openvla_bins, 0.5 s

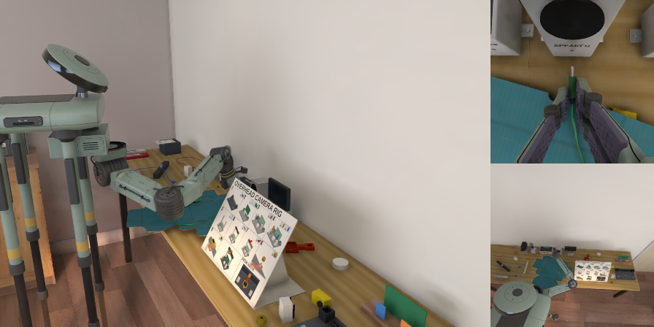R -20 168 1899, 34 83 45, 47 27 -84, 10. Base. Camera 796, 0 -95 -31

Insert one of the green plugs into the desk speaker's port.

144 128 138 105 114 172 0 128 128 128
